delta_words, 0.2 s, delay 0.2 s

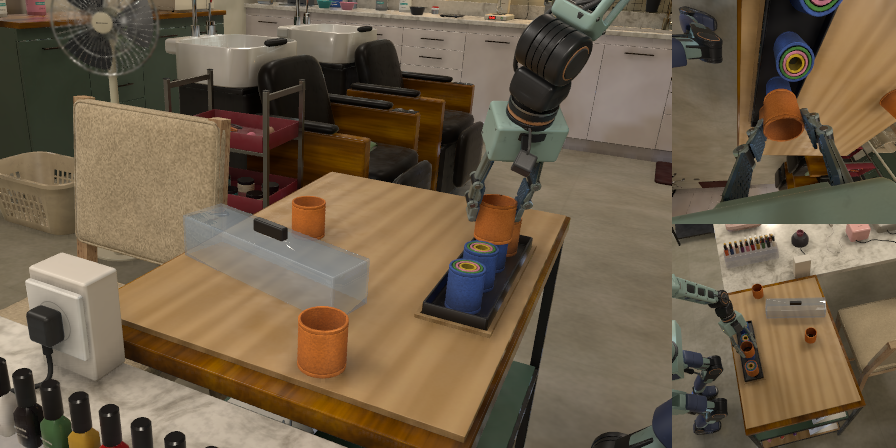R 260 330 913, -2 89 46, -100 1 -5, 56. Base. Camera 443, 2 37 93, 100 -4 0

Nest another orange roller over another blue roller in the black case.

R down 39 tipaway 0 close 10
